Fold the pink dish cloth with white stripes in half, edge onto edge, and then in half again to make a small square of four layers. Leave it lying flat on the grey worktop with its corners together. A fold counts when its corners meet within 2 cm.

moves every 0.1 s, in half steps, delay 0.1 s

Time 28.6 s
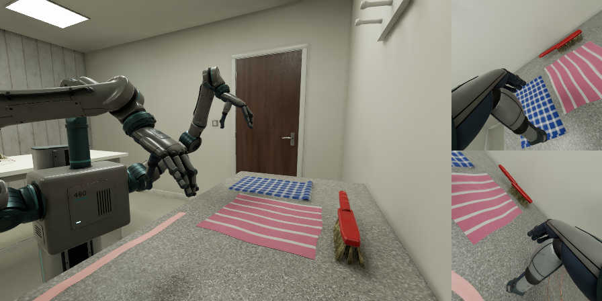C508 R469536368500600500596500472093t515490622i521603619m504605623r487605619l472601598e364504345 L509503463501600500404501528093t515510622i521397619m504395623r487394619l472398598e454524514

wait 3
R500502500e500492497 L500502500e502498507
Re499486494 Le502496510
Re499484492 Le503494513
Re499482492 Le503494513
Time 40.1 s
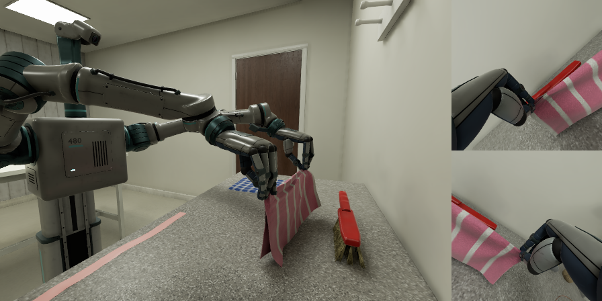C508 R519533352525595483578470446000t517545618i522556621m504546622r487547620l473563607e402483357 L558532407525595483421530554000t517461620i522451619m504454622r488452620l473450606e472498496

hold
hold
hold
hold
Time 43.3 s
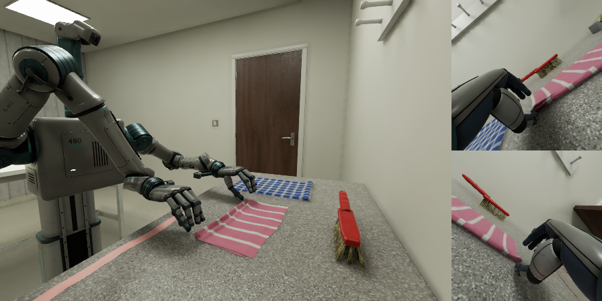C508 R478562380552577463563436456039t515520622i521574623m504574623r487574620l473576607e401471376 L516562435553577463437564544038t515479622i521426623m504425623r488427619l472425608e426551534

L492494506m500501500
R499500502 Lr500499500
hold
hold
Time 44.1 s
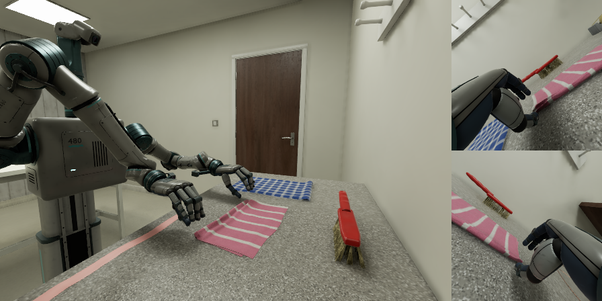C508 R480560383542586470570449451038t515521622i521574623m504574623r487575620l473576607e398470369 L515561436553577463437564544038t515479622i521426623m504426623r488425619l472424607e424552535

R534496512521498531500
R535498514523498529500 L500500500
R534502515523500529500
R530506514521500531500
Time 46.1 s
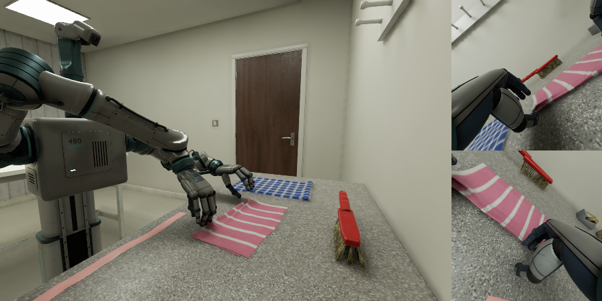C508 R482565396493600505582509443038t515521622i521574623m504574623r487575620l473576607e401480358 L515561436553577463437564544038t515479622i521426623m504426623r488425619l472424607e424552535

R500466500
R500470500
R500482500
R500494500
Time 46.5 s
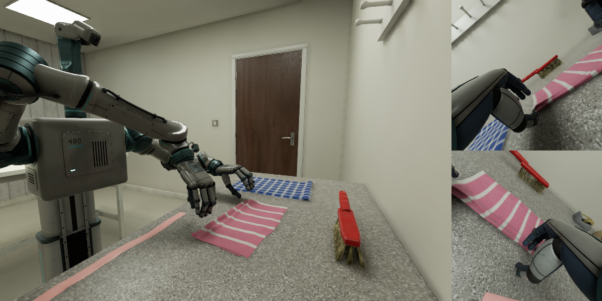C508 R482559397493600505582509443038t515521622i521574623m504574623r487575620l473576607e399478358 L515561436553577463437564544038t515479622i521426623m504426623r488425619l472424607e424552535

hold
hold
R526508490
R548516483
R547526481
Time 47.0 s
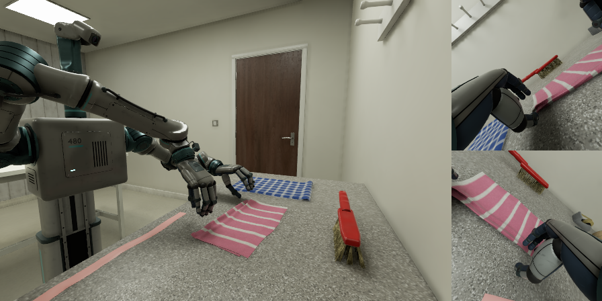C508 R485560395493600505582509444038t515521622i521574623m504574623r487575620l473576607e402481359 L515561436553577463437564544038t515479622i521426623m504426623r488425619l472424607e424552535

R531528487
R515524494
R506520499
hold
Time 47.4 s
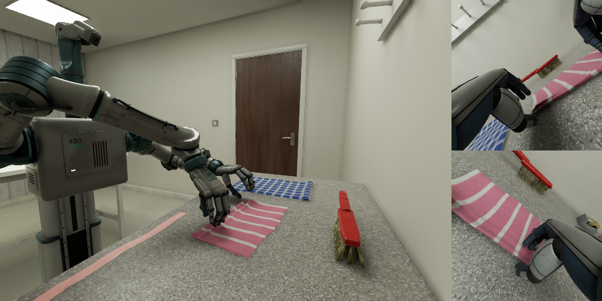C508 R491566393493600505582509444038t515521622i521574623m504574623r487575620l473576607e405485360 L515561436553577463437564544038t515479622i521426623m504426623r488425619l472424607e424552535

R500504500
hold
hold
hold
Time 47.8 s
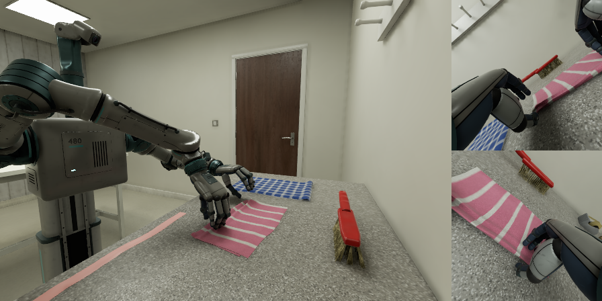C508 R491566393493600505582509444038t515521622i521574623m504574623r487575620l473576607e405485360 L515561436553577463437564544038t515479622i521426623m504426623r488425619l472424607e424552535

hold
R500502500
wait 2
R496502502
R495504503
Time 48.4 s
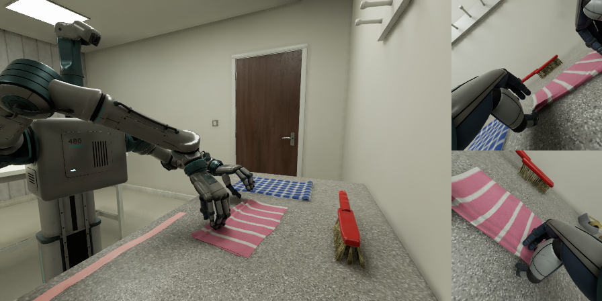C508 R491567393493600505582509443038t515521622i521574623m504574623r487575620l473576607e405485360 L515561436553577463437564544038t515479622i521426623m504426623r488425619l472424607e424552535

R495502503
R495502503
R493502505
R493502505
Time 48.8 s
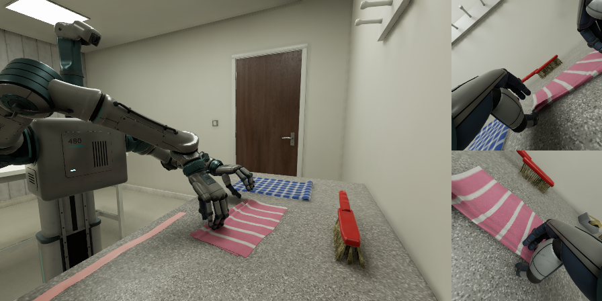C508 R490567394493600505582509444038t515521622i521574623m504574623r487575620l473576607e404485360 L515561436553577463437564544038t515479622i521426623m504426623r488425619l472424607e424552535

R493502505
R495502503
hold
hold
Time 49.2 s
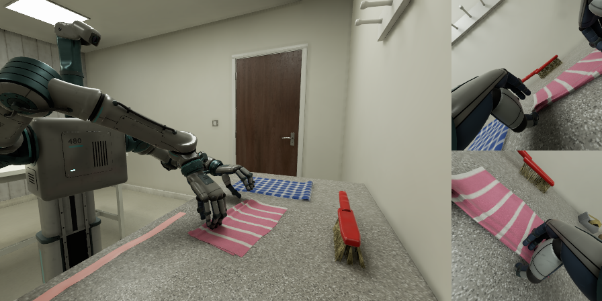C508 R489567395493600505582508443038t515521622i521574623m504574623r487575620l473576607e404484360 L515561436553577463437564544038t515479622i521426623m504426623r488425619l472424607e424552535

hold
R507484495500500503500m499501500
R517470486
R537464468503500503500
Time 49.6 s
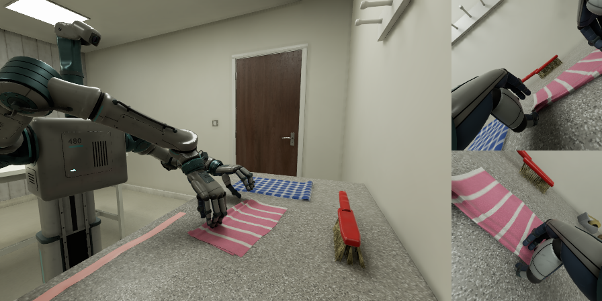C508 R490564393492600505582509443039t515521622i521574623m504575623r487575620l473576607e404484360 L515561436553577463437564544038t515479622i521426623m504426623r488425619l472424607e424552535

R555470452503498503500
R567480444502498504500m501499500
R568496442502500504500
R568510442502500504500
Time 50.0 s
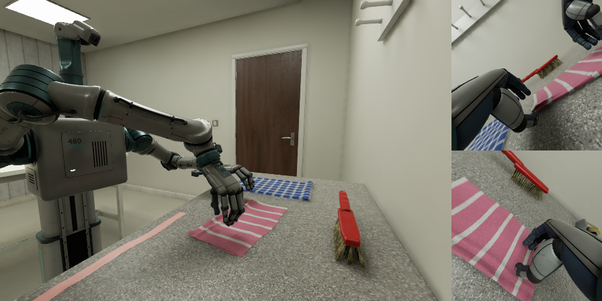C508 R503560382489599507582513444038t515521622i521574623m504574623r487575620l473576607e408490361 L515561436553577463437564544038t515479622i521426623m504426623r488425619l472424607e424552535

R560524446503500503500
R541532464502500501500
R521532481
R507520495500500500500
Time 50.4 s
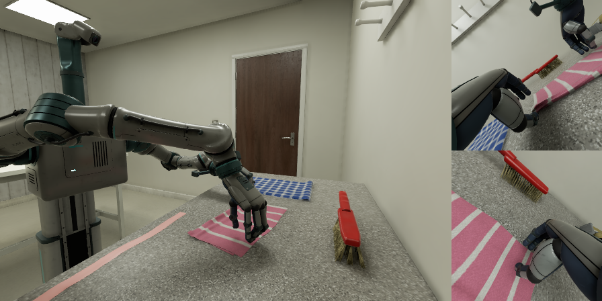C508 R512566374486599509582516445038t515521622i521574623m504574623r487575620l473576607e413501366 L515561436553577463437564544038t515479622i521426623m504426623r488425619l472424607e424552535

hold
hold
hold
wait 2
R499502502
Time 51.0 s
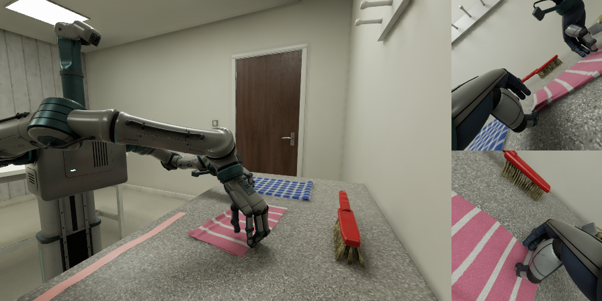C508 R513566374486599509582516445038t515521622i521574623m504574623r487575620l473576607e413502366 L515561436553577463437564544038t515479622i521426623m504426623r488425619l472424607e424552535

R497502503
R495502503
R492502506
R491502505
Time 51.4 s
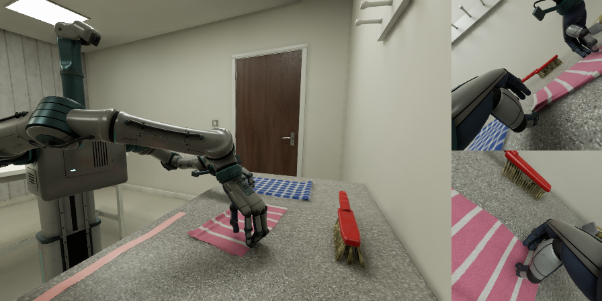C508 R511567375487599509582516445038t515521622i521574623m504574623r487575620l473576607e413501365 L515561436553577463437564544038t515479622i521426623m504426623r488425619l472424607e424552535

R491502505
R489502507
R491502508m500501500
R495502503
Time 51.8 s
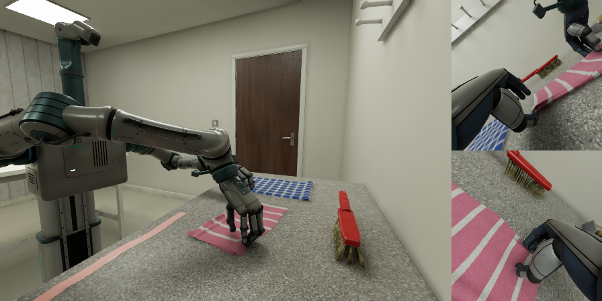C508 R509567376487599509582516445038t515521622i521574623m504574623r487575620l473576607e412499363 L515561436553577463437564544038t515479622i521426623m504426623r488425619l472424607e424552535

hold
R500502500
hold
R500498500m499501501
R496482505
R487466513498500499500
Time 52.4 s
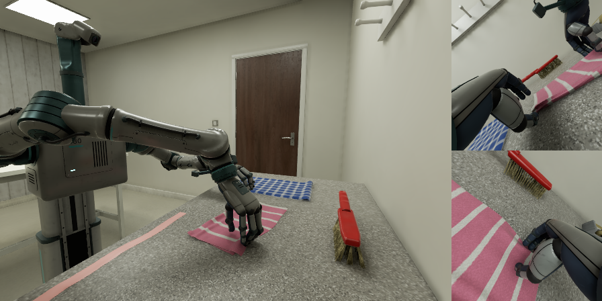C508 R509567377486599509582516445039t515521622i521574623m504575623r487575620l473576607e411498363 L515561436553577463437564544038t515479622i521426623m504426623r488425619l472424607e424552535

R465462533m500499500
R443472554500500497500
R432496563500500497500
R436520559498500499500
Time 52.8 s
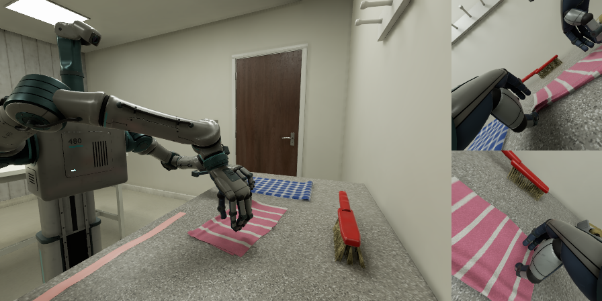C508 R500560385489599508582514444038t515521622i521574623m504574623r487575620l473576607e406488360 L515561436553577463437564544038t515479622i521426623m504426623r488425619l472424607e424552535

R454534543498500499500
R477534522
R490522510
R493510505
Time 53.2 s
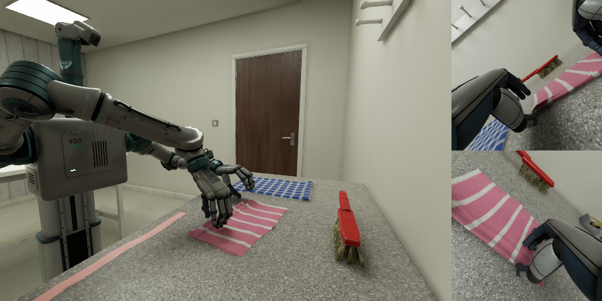C508 R492567392490599507582512444038t515521622i521574623m504574623r487575620l473576607e405487359 L515561436553577463437564544038t515479622i521426623m504426623r488425619l472424607e424552535

R493502505
R492502506
R489504507
R489504507
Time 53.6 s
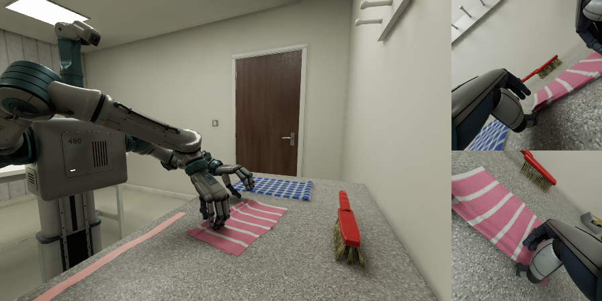C508 R490567394490599507582512444038t515521622i521574623m504574623r487575620l473576607e405486359 L515561436553577463437564544038t515479622i521426623m504426623r488425619l472424607e424552535

R489504507m501501499
R492504506
R496502505m501501500
R497502503
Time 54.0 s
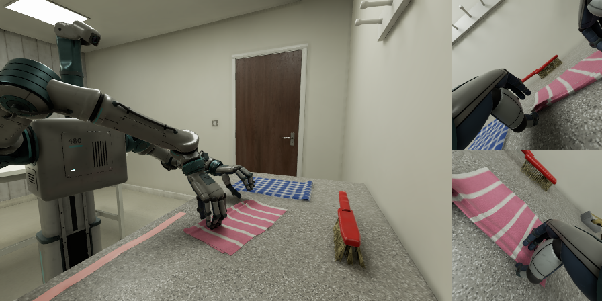C508 R488567395490599507582512444038t515521622i521574623m504574622r487575620l473576607e404485359 L515561436553577463437564544038t515479622i521426623m504426623r488425619l472424607e424552535

hold
Ri499499501
Rm499500501
R500500500t500497500i499503500m499504501r500503500l500503500 Lt500503500i500497500m500497500r500497500l500497499
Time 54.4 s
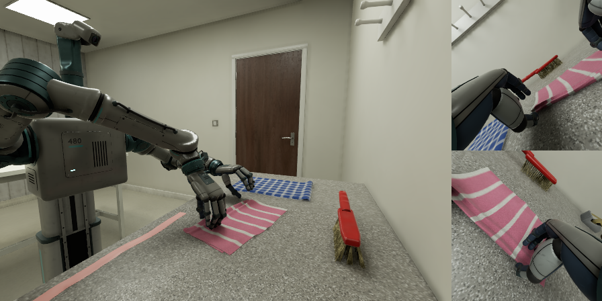C508 R488567395490599507582512444038t515521622i521574623m505574622r487575620l473576607e404485359 L515561436553577463437564544038t515479622i521426623m504426623r488425619l472424607e424552535

R500490500
R500476500501502498500m500504501 L500494500501502498500
R504454501507508495500m500502500 L502474501506508499500
R509440502515518489500i501500500m500500499 L502456501508516499500
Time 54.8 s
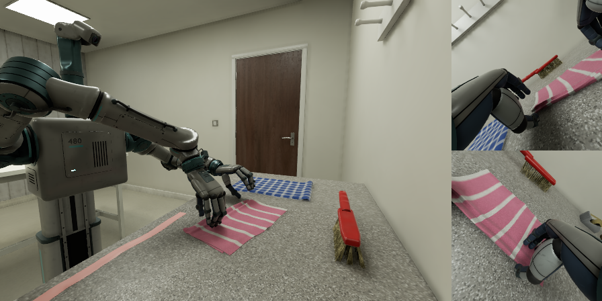C508 R488564395491599508581512443044t515518622i520577623m504578624r487577620l472579607e403483359 L515560436552577463438564545044t515482622i521423623m504423623r488423619l472421607e425549536

R517440504532544477500m500499499 L504456498513526500500
R523450506548568470500m500499500 L509468495516530500500
R526462503557578469500 L513478490516532500500
R526470500560582472500 L516484490514530499500
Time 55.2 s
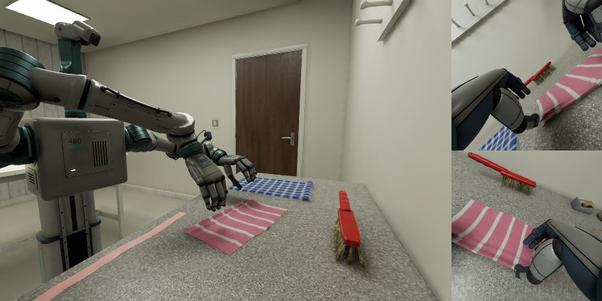C508 R493551397516593533558518421044t515518622i521577623m504578623r487577620l472579607e399482353 L516552435546581462448559562044t515482622i521423623m504423623r488423619l472421607e433531540

R524472496562582476500 L516488490514528499500
R520474491562582479500 L516490490514528499500
R517478486562580481500 L516494490513528500500
R516482484567582482500 L517494488513528500500
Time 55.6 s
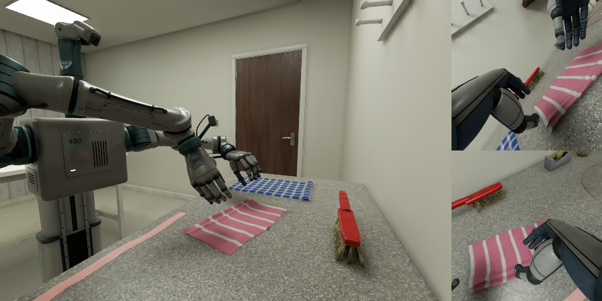C508 R499545397556567548512551415044t515518622i521577623m504577623r487577620l472579607e398487347 L519550433538584462464552578044t515482622i521423623m504423623r488423619l472421607e440524537

R512486482567580485500 L516496487514528499500
R508492481567580488500 L517498488514528499500
R504496480569580492500 L517498488513528500500
R501500480568580496500 L516498487513526500500
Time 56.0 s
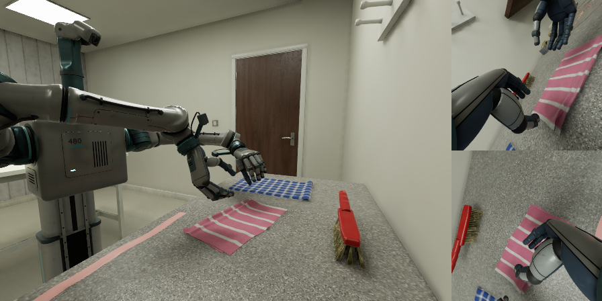C508 R503541392587538531478586454044t515518622i521577623m504577623r487577620l472579607e397494342 L523549431531588464481543588044t515482622i521423623m504423623r488423619l472421607e449519532

R498504480568580499500 L516500484514526499500
R497506485570578501500 L517500483514526499500
R495510491570576503500 L514500480513528500500
R494514495569576508500 L509502476513528500500
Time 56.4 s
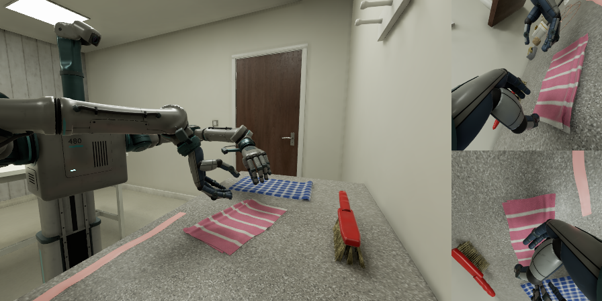C508 R503541387595532493470593520044t515518622i521577623m504577623r487577620l472579607e397502339 L526549427524591467500534594044t515482622i521423623m504423623r488423619l472421607e457513525

R493518502569576511500 L507502472514526499500
R494520511571578512500 L506504468514526499500
R493520515570576516500 L504504464514528499500
R493520521569576521500 L502506460514528499500
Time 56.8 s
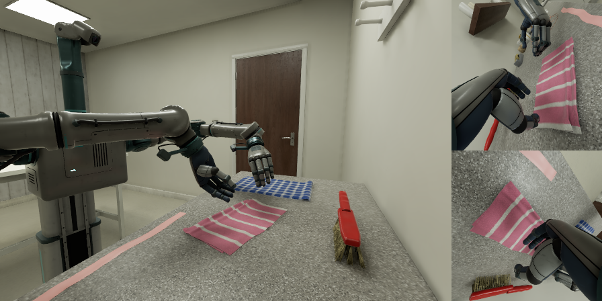C508 R501546387578551464491566575044t515518622i521577623m504577623r487577620l472579607e399510339 L527550421519594473520524595044t515482622i521423623m504423623r488423619l472421607e465507514

R495520527567574522500 L500506456516528500500
R499518536568576525500 L496508452516530500500
R501516540567574529500 L492510447516530500500
R503516549567572532500 L486512439517532498500
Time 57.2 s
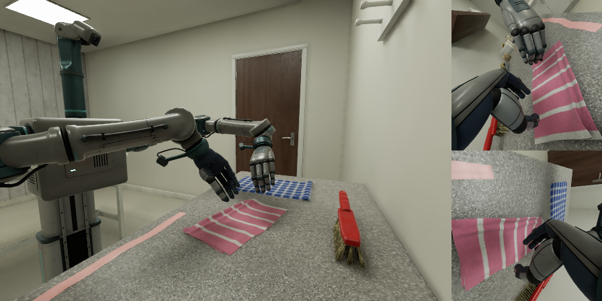C508 R499551393543582463532524592044t515518622i521577623m504577623r487577620l472579607e402518343 L527551412514597480541513590044t515482622i521423623m504423623r488423619l472421607e472503498

R509518555561564533500 L479516428517534498500
R515522557553552531500 L471522422517536498500
R517526542529526519500 L471526435514526499500
R512524526509504505500 L475524458507512498500
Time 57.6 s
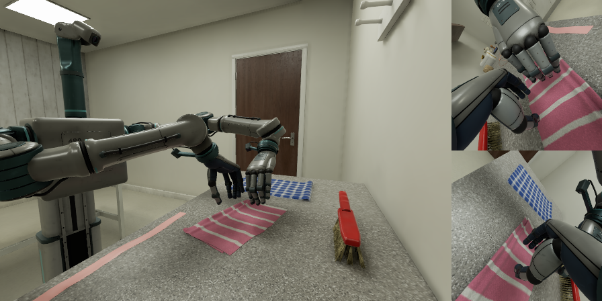C508 R500556405511599490566500575044t515518622i521577623m504577623r487577620l472579607e407524350 L522555397511599489562502578044t515482622i521423623m504423623r488423619l472421607e476502478

R506514515 L484516482503504500500
R502504507 L494504495500502500500
hold
hold
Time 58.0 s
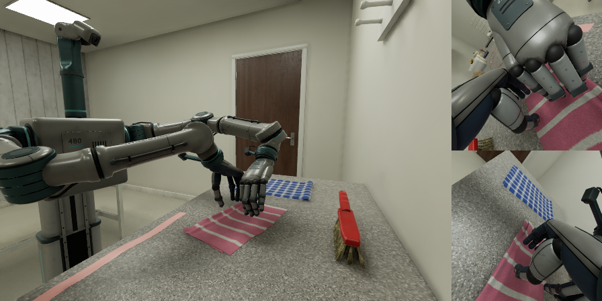C508 R501559408510599491566500575044t515518622i521577623m504577623r487577620l472579607e408525351 L519558393511599491565500576044t515482622i521423623m504423623r488423619l472421607e476502476

hold
hold
R497512503 L500512503
R496532507500502500500 L500532503499502502500
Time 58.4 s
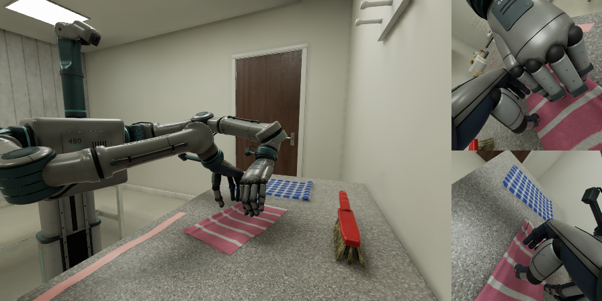C508 R501559408511599491566500575044t515518622i521577623m504577623r487577620l472579607e408526351 L519558393511599491565500576044t515482622i521423623m504423623r488423619l472421607e476503476

R498542509 L500544503499504502500
R499540507500502500500 L500542503500504500500
R499528504 L500530503
R497518500 L500518500
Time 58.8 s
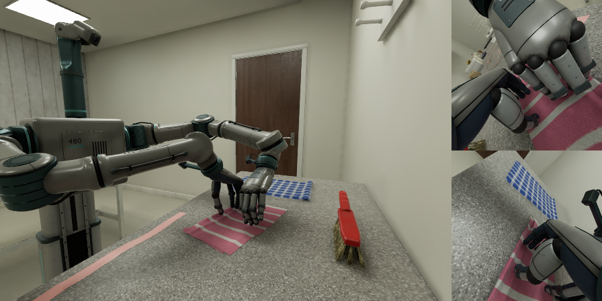C508 R501567410510599491567500574044t515518622i521577623m504577623r487577620l472579607e407530351 L519567394510599490567501574044t515482622i521423623m504423623r488423619l472421607e477506476

R500510497 L501510498
R503512497 L501512498
R504512498t501499501
hold
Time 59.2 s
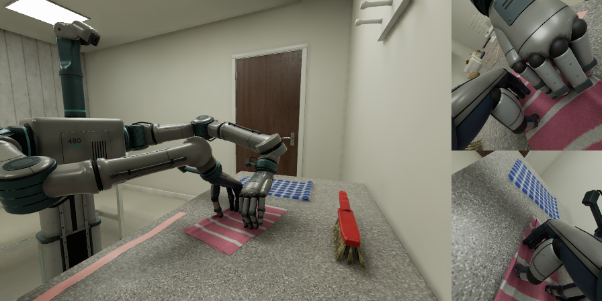C508 R500568410511599491567499574044t514518621i521577623m504577623r487577620l472579607e407530352 L519567393511599490567500575044t515483622i521424623m504423623r488423619l472421607e477506475

Lt501499500
Rt502499501i499500500
R503512497500500500500
Li500499501
Lt501498500
